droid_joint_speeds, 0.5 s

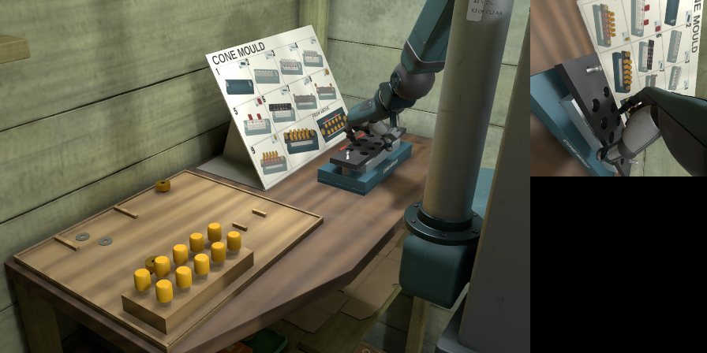R joints -55 40 111 -18 -46, 420 482 68, 53 0 -85, 0 100 0, 49, tips 15 3 125, 15 91 126, 6 43 74. Torso joints 624. Base. Camera -604 36 515, 73 52 -44, 58 -81 1

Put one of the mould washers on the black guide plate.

[0.00, -0.12, 0.01, 0.10, 0.00, 0.49, 0.000, 0.000, 0.000, 0.000, 0.000, 0.000, 0.000, 0.000, 0.000, 0.000, 0.000, 0.000, 0.000]
